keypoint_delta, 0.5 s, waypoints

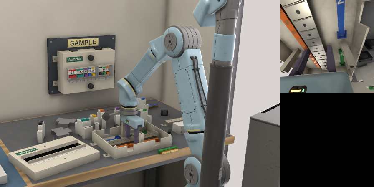R -23 596 1440, 1 100 -2, -53 2 84, 49. Base. Camera 621, 1 28 96, 100 -4 0

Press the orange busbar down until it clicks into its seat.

R500503498501501501496498509 B500500500
